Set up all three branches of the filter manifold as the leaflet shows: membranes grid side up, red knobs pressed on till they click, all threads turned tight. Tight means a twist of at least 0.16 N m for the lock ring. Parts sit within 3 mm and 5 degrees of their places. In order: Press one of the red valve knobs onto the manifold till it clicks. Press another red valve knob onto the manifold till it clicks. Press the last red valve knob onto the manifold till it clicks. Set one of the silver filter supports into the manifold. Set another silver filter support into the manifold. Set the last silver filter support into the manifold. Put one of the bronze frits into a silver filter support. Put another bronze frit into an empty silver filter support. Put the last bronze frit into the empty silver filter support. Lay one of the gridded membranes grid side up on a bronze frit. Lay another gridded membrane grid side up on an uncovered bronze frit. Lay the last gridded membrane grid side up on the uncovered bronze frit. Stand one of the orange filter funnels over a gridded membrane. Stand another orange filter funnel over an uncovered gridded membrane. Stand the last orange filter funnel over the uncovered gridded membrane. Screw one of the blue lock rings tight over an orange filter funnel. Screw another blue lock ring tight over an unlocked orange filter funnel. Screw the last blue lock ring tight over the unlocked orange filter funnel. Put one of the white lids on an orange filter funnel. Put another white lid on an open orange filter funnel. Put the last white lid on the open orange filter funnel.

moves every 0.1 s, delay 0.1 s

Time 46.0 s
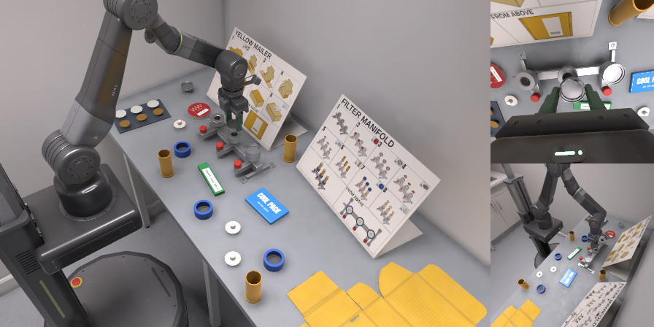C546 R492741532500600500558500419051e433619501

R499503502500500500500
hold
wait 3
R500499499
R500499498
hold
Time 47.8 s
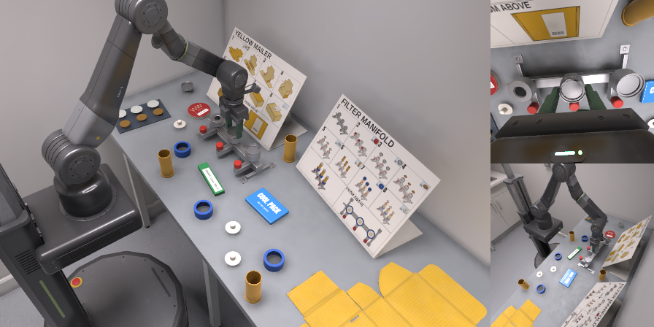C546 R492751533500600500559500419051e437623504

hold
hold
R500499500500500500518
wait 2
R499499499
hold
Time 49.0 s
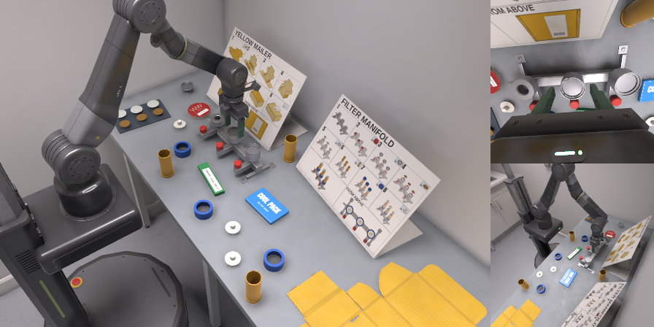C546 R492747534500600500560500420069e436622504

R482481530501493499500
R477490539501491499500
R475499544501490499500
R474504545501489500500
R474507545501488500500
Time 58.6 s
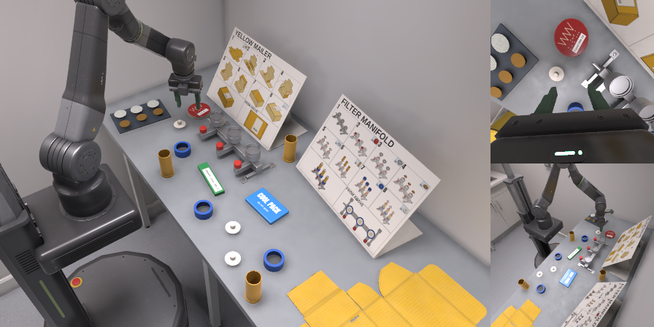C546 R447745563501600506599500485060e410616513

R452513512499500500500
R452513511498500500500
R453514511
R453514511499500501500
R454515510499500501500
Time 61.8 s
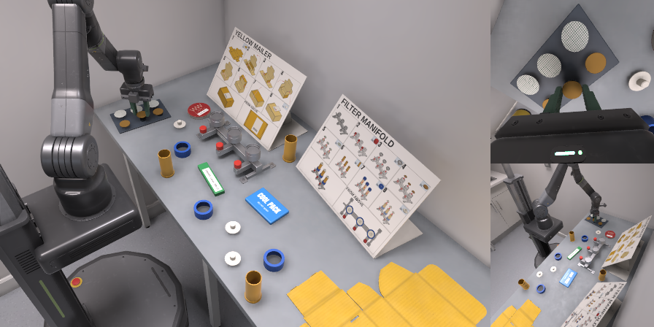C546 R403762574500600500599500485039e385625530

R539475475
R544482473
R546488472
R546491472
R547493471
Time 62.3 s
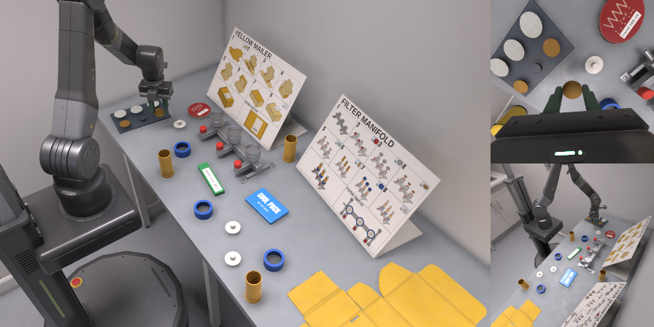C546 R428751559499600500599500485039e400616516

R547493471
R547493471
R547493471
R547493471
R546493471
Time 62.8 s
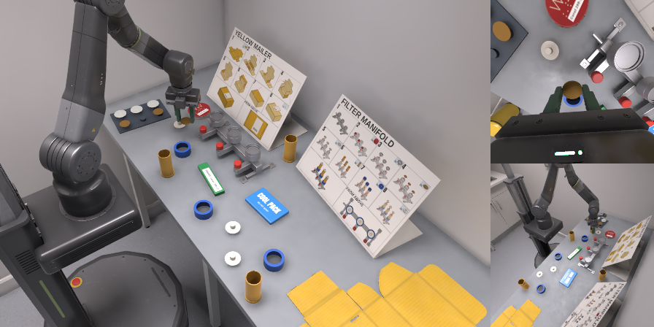C546 R454748544499600500599501485039e414614507

R546493471
R546493471
R546493472500501499500
R546493472
R546493471
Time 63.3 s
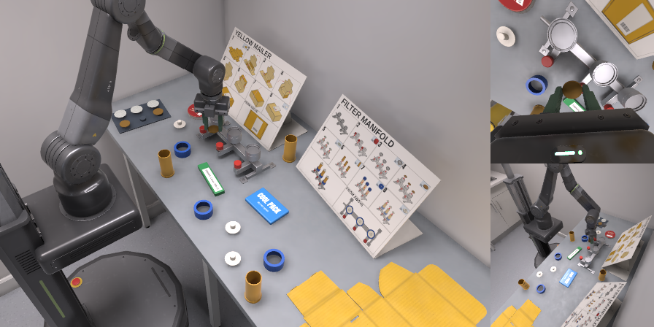C546 R479744528500600500599500484039e427615499

R546494471
R546495471
R544496473
R537498477
R528501483
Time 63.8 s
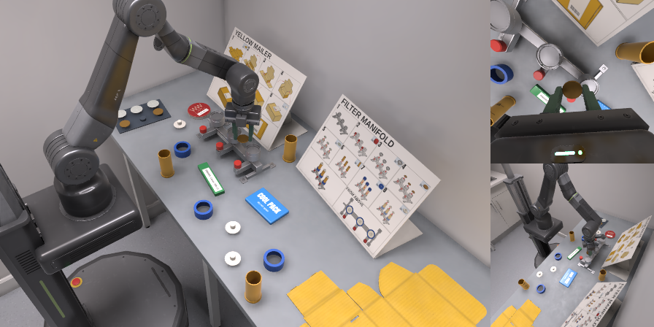C546 R504742514500600500599500484039e440619492

R516503490
R506504495
R501503498
hold
R499499500
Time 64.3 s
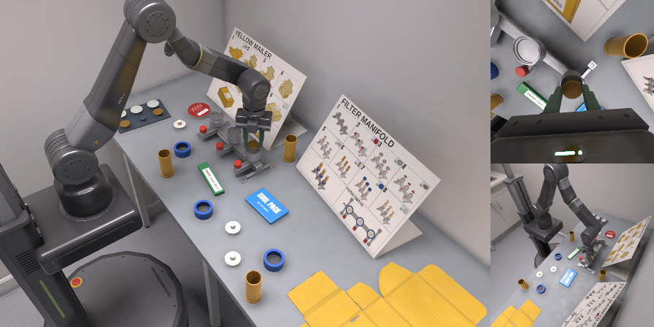C546 R509744511500600500599500484039e444622492

hold
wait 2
R498505500
R498511500
R499511500
R499507500
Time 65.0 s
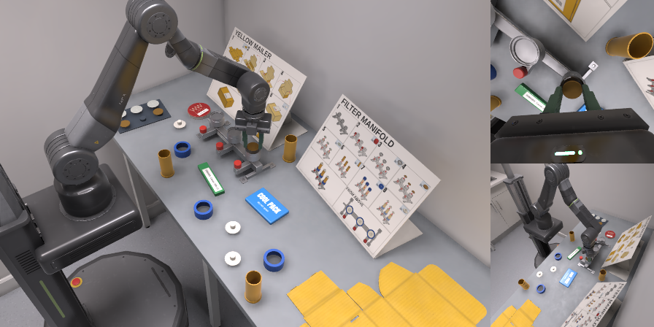C546 R508747511500600500599500484039e445623492

R499503500
hold
hold
R499499499500500500517
hold
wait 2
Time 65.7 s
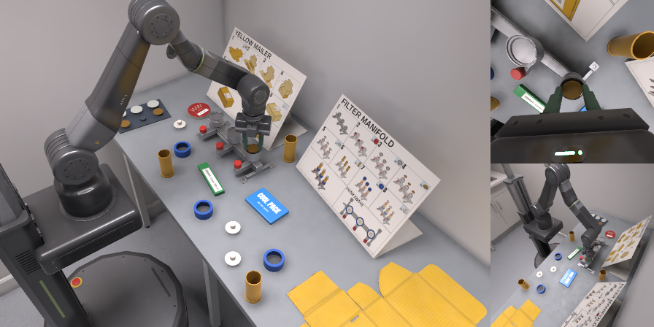C546 R508749511500600500599500484045e446624493

hold
hold
R499499500
R496493501
R491487504
R477488510
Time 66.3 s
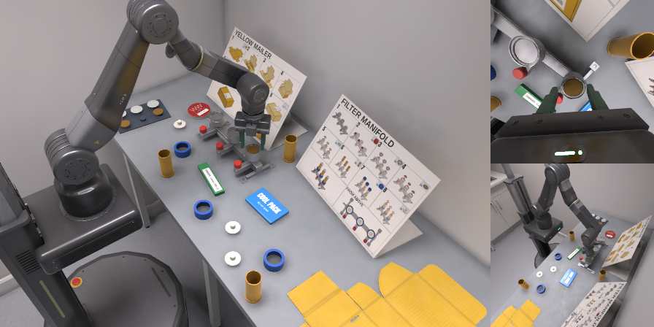C546 R507746512500600500599500484056e444622493

R462492516
R454497520
R452501521
R452504521
R451505521
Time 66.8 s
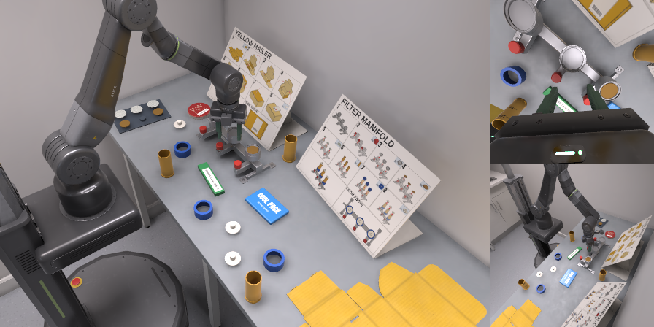C546 R486745521500600500599500484056e432616496

R451506521
R452507521
R452507521
R452506520
R451506520
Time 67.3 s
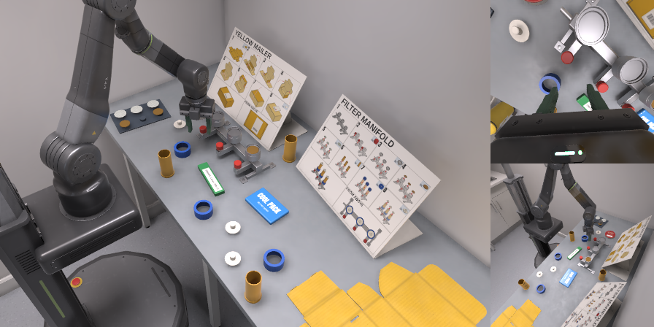C546 R457749534501600500599499484056e416613504

R451506520
R452506521
R452506521
R452507520
R452507520
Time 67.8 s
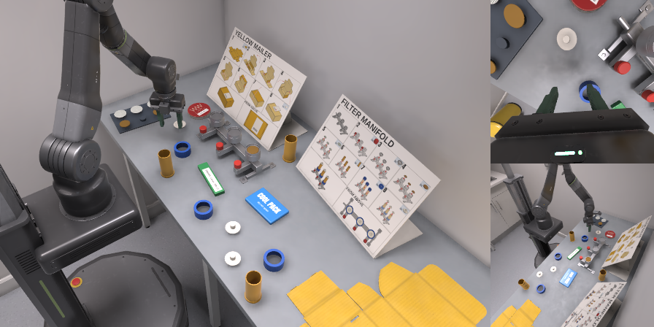C546 R433752544501600499599499484056e405613510

R452506521
R452506521
R453507520501500501500
R453507520
R454507521
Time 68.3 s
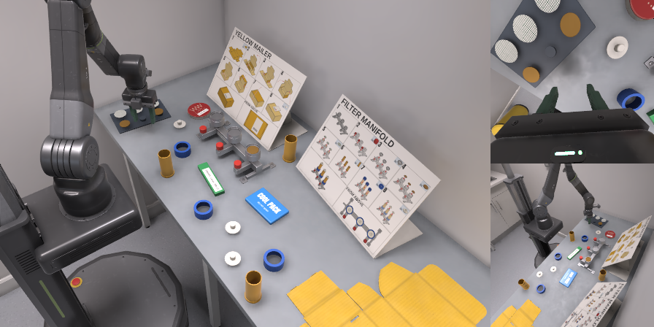C546 R404757557500600500599500484056e386616518

R456509519
R464509515
R473508511
R485508506
R494506502
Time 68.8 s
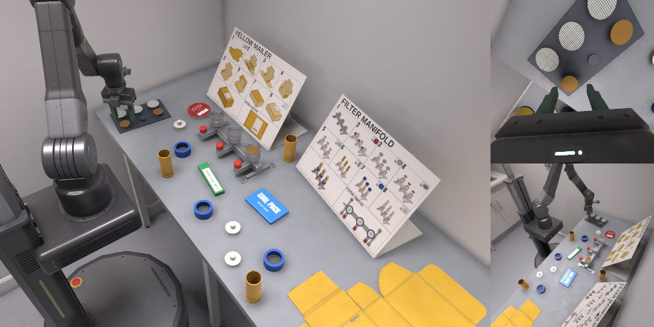C546 R387762565500600500599500484056e375620524

R499503500
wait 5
R501500499
hold
hold
hold
R500505499
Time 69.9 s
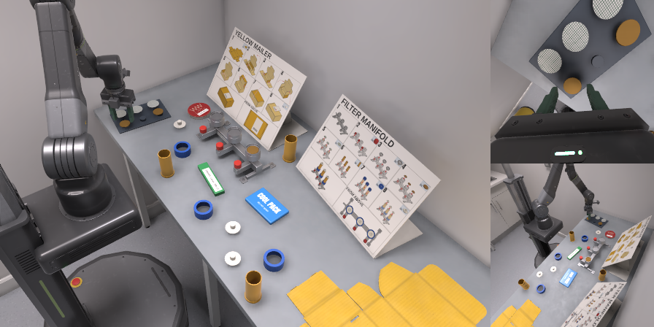C546 R386763565500600500599500484056e375621525

R501510498
R501511498
R500509499
hold
hold
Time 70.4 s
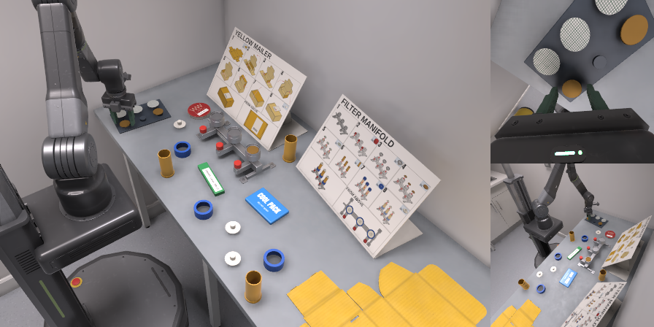C546 R386767565500600500599500484056e375624528

hold
hold
R501500499500500500481
hold
hold
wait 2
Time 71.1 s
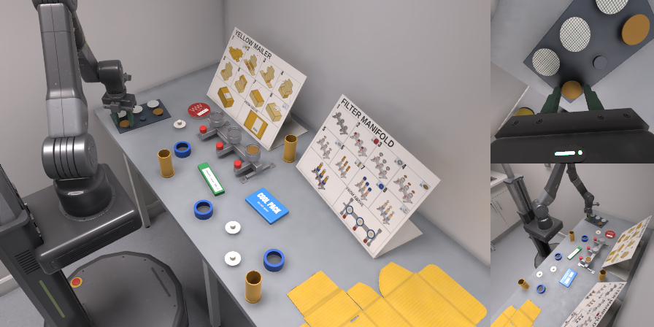C546 R387768565500600500599500484039e375624528

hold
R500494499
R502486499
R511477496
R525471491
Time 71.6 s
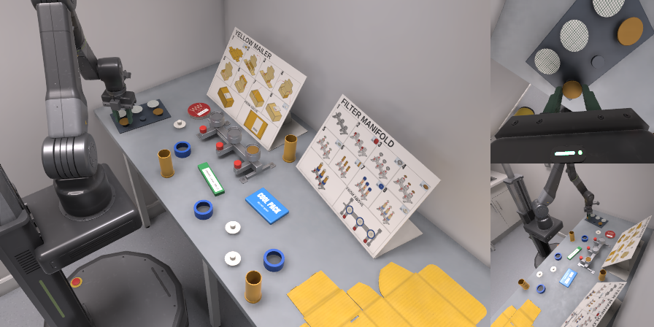C546 R387764565500600500599500484039e375623526

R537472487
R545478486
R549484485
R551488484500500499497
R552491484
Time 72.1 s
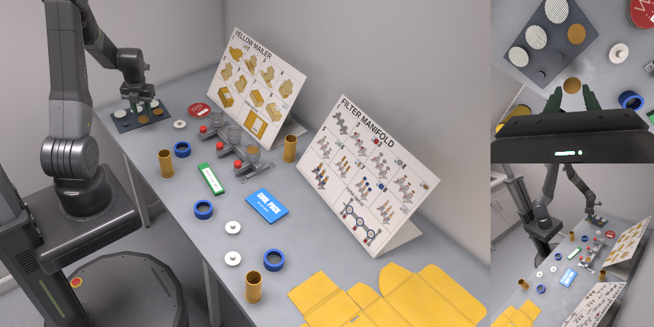C546 R410752558499600500599501484040e388614515

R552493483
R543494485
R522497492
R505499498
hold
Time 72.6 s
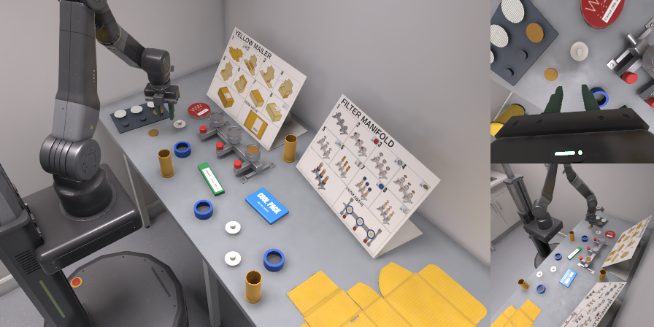C546 R430749552500600500599500484037e401612511

R498501499500500500520
R494505500
R486511502
R476520504
R470527505
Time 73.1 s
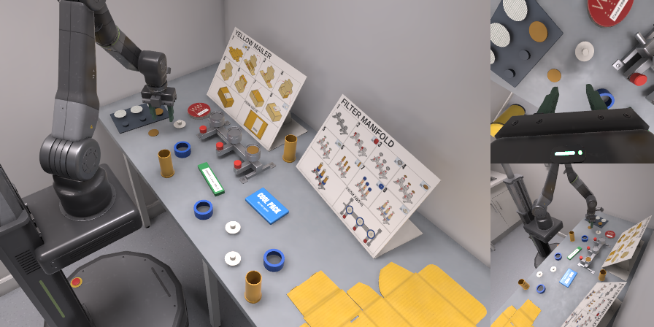C546 R424754553500600500599500484057e398615515

R473527504
R481522503
R490515501
R497509499
hold
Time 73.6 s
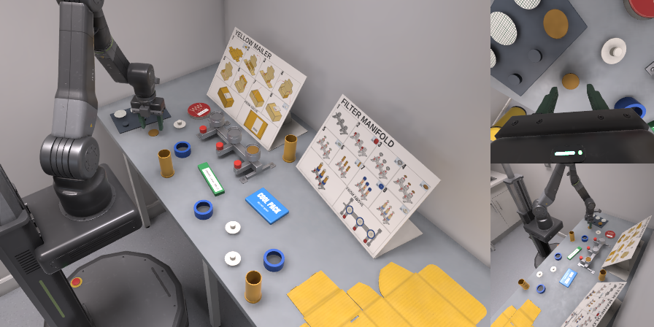C546 R415765555500600500599500484057e394621525

R500500499
hold
hold
R499507502
R498514505
R499515504
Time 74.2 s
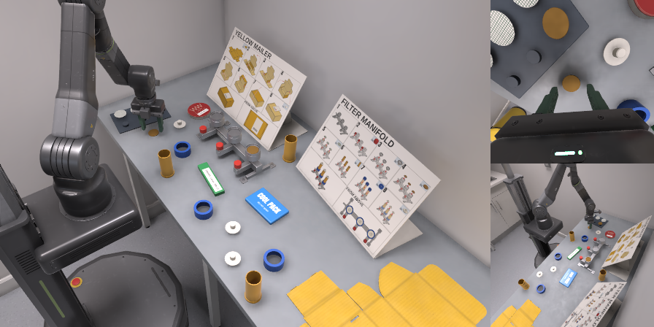C546 R415768556500600500599500484057e394624528

R500512501
R500506499
hold
hold
R500500499
hold
hold
R499501499
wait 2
R500495499500497500500
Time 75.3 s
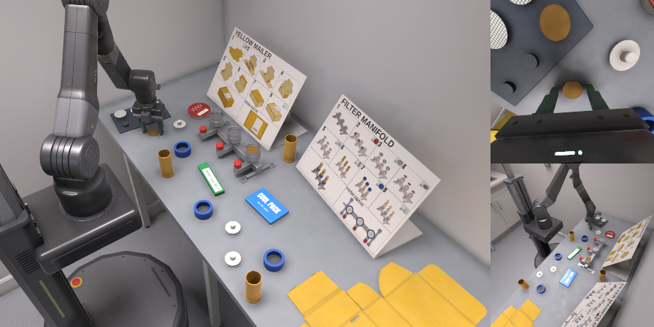C546 R414772556500600500599500484057e394626530

R500489499500493500500
R500485499500488500500
R500486499500485500500
R500490499500486500500
R500495499500489500500
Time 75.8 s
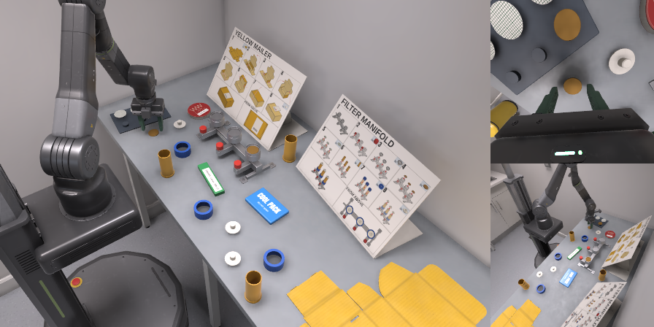C546 R414766557500600500600500503057e394622526

R500500499
R500504499
R500504499
hold
hold
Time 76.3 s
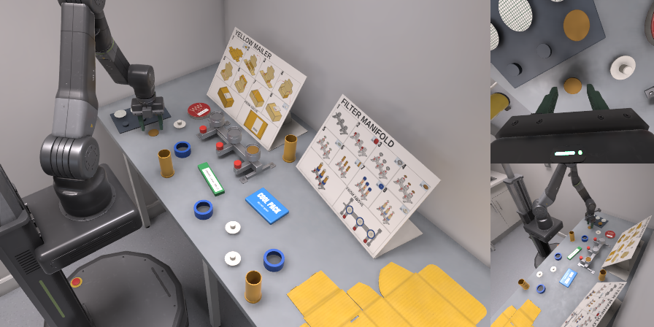C546 R414767557500600500599500510057e394623527

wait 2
R500506498
R501512498500499500500
R501512499
R500508499
hold
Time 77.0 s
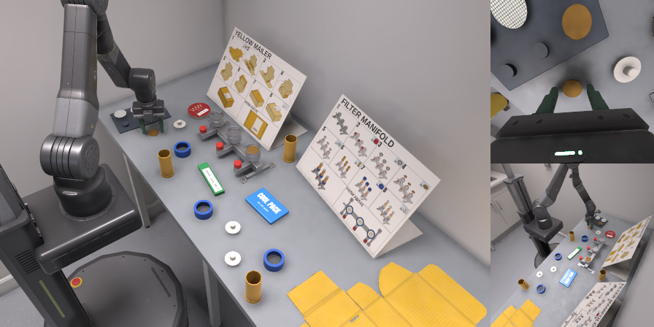C546 R415771556500600500599500511057e395626530

R500501499
hold
hold
R500500499500500500480
hold
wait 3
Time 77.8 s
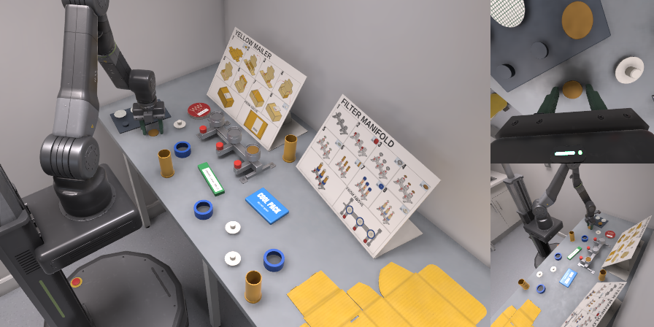C546 R414772556500600500599500511042e394626530

hold
R501496499
R502488499
R509478496
R521469492
R534468489
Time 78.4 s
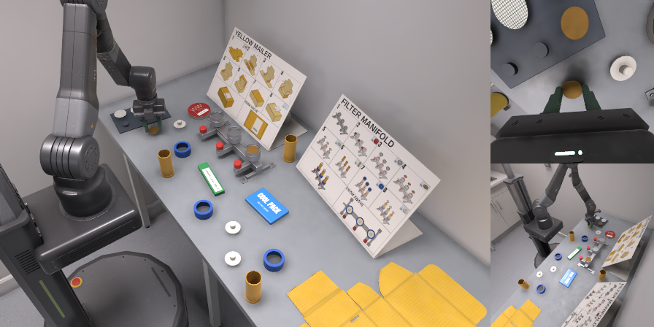C546 R416767556500600500599500511039e395623526

R542473486
R545480485
R547484485
R548486485
R548487484
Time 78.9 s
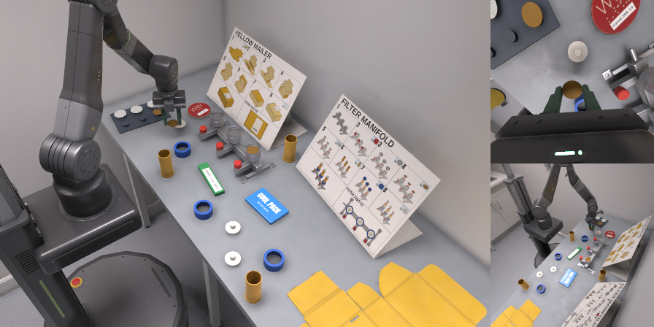C546 R441753549499600500599501511039e410615512

R548488484
R549488484
R548488484
R548488484
R548489485
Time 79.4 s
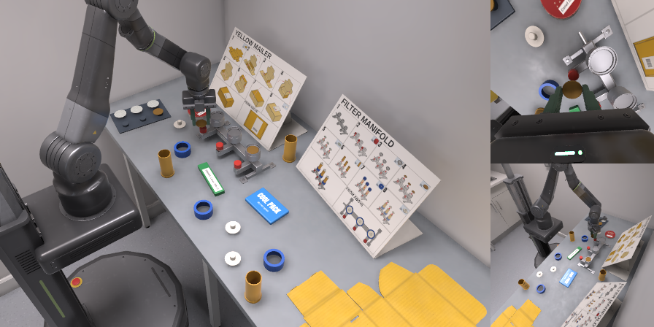C546 R468747540499600500599501511039e423616505

R547490485
R541493486
R533496489
R522500493
R511503496
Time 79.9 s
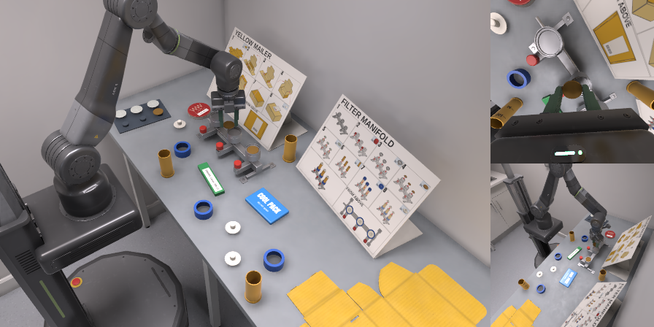C546 R490743534499600500599501511039e433619502

R503503498
hold
hold
hold
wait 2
R499499500
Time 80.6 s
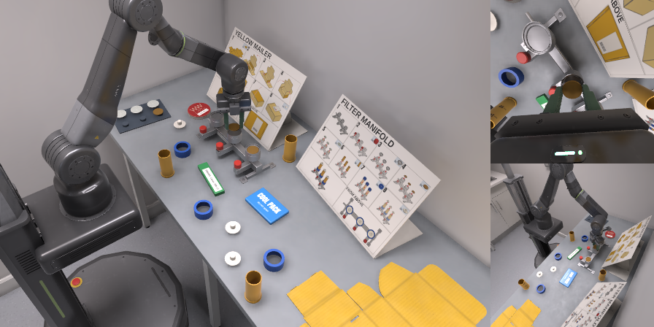C546 R492744533500600500599500511039e434620502

hold
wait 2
R499504500
R500510500
R500511499
R500507499
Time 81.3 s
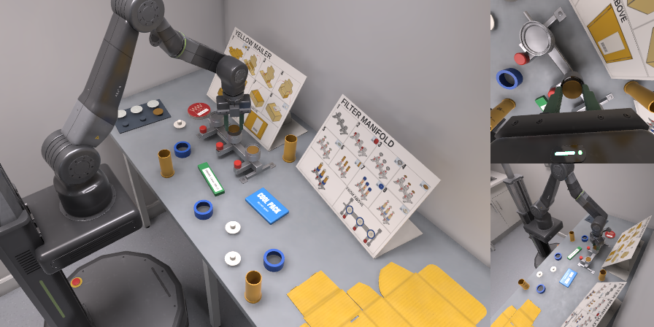C546 R492748533500600500599500511039e436622504

R499503499
hold
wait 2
R499499500500500500517
hold
hold
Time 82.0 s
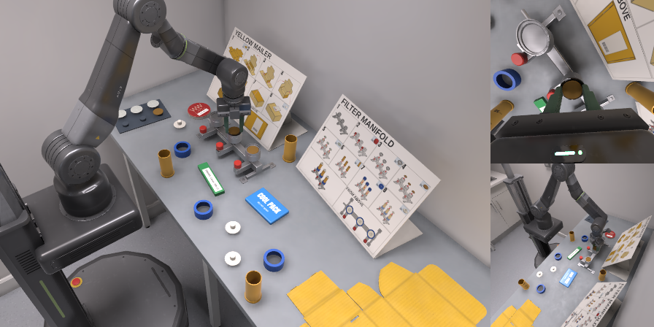C546 R492749534500600500599500511039e436622504

hold
hold
hold
R498496500
R496490501
R487487507
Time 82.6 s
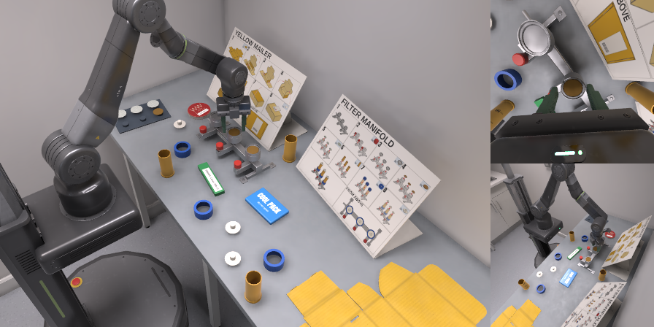C546 R492748534500600500599500511056e436622504

R474488517
R463492524
R458497527
R457501527
R457503528
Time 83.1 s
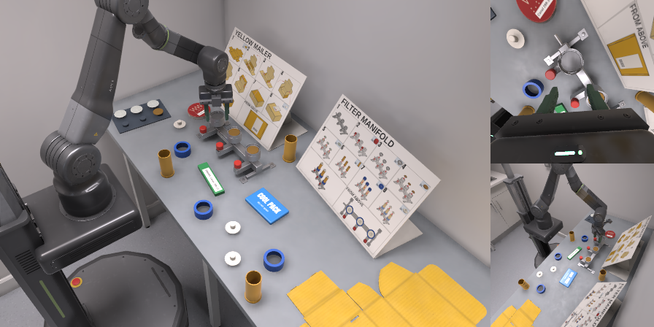C546 R475744545500600500599500511056e425618506

R457503527
R457504527501500500500
R457504527
R457504527
R458504528
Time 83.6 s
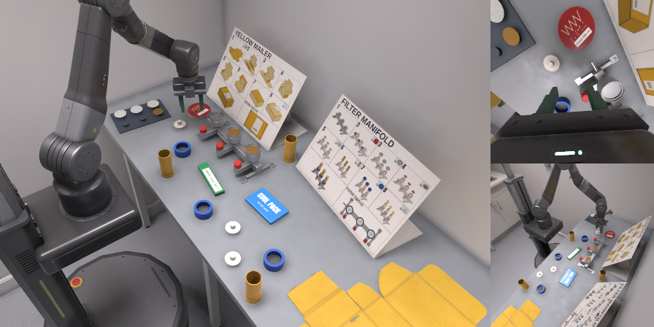C546 R449746562500600500599500511056e410617515

R458505527
R457506527
R457508526
R459512525
R462517524
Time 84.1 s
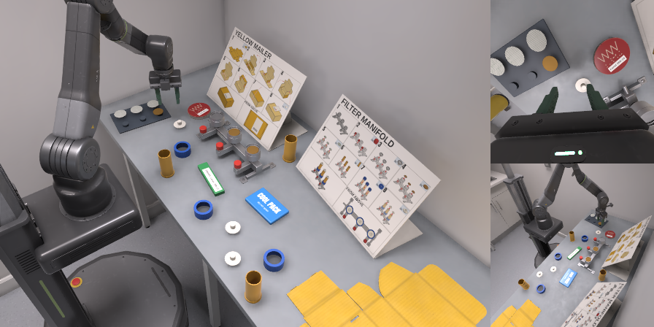C546 R428750575501600500599499511056e400620522

R469522520
R479523513
R489520506
R496513501
R499507499
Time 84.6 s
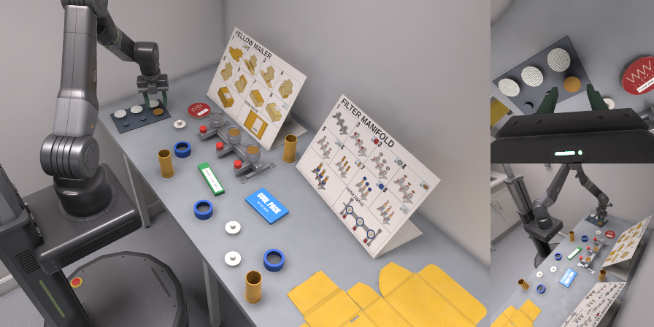C546 R415762584500600500599500511056e393629533

hold
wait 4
R501499499
hold
hold
R500499498
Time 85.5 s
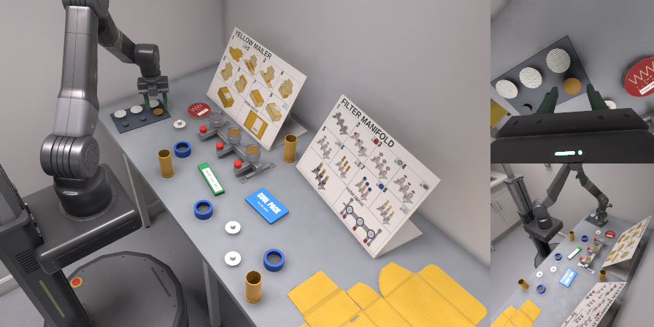C546 R416763583500600500599500511056e393629533

hold
R500500499
R500505499
R500510498
R499511498
R499508499
R500503499
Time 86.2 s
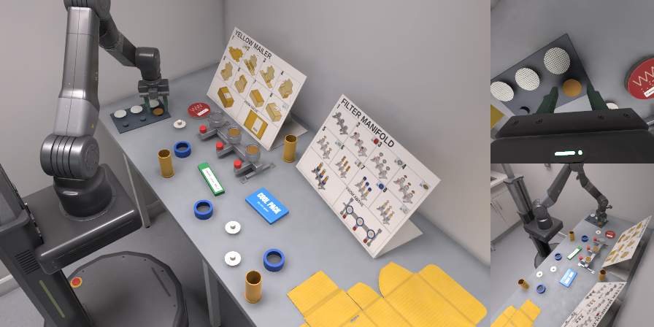C546 R416766583500600500599500511056e393631535

hold
hold
hold
R500499499500500500481
hold
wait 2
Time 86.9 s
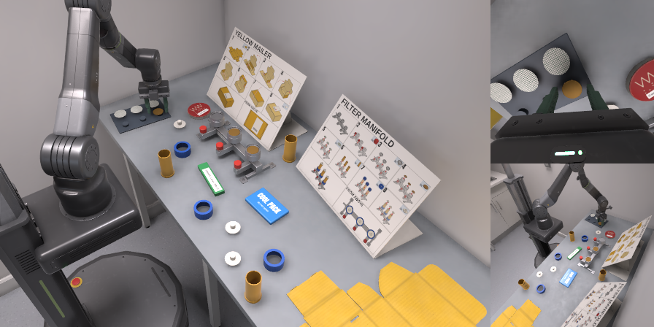C546 R416767583500600500599500511045e394632536

hold
hold
R501495498500501500497
R503487497500502500500
R513479492500504500500
R529474485500507500500
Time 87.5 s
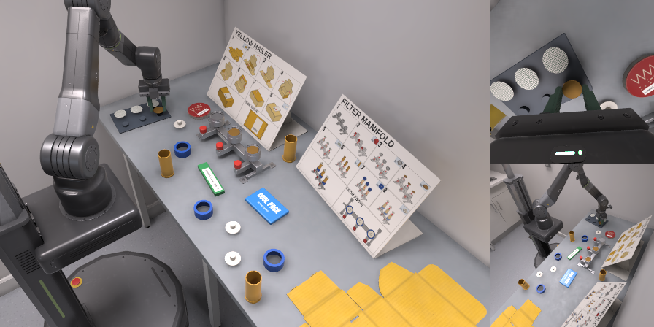C546 R418763582500600500600500507039e395629533

R541474480500510500500
R546477478500512500500
R547481477500513500500
R547483477500514500500
R548483476500514500500
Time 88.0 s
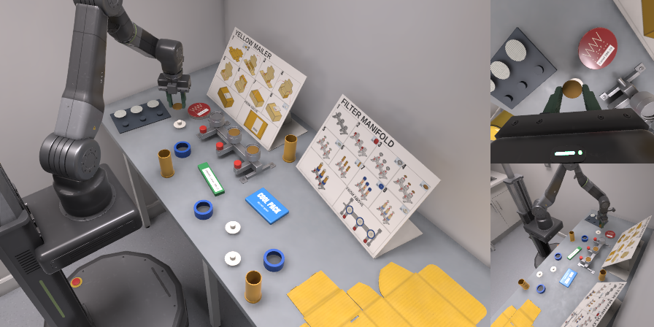C546 R440752572500600500599500487039e405623524

R548483476500514499500
R548484476500513499500
R547486476500512500500
R543489479500510500500
R535492483500506499500
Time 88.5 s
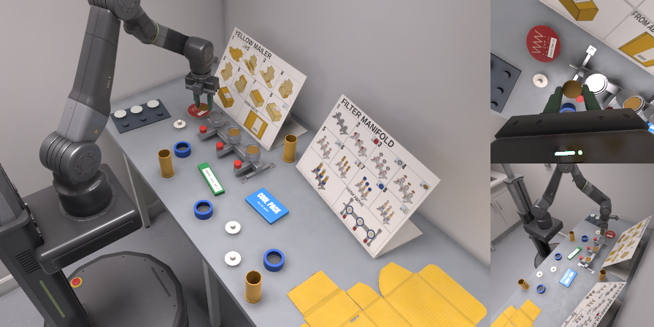C546 R467744560499600501593501463039e418620514

R524497488499503499500
R512502493
R504503497
R501501498
hold
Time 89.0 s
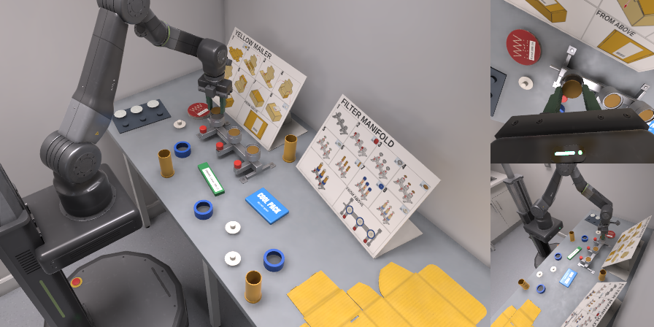C546 R476744555500600500591500460039e424621512

hold
hold
R500506500
R500511500
R500511500
R499508499501500500500
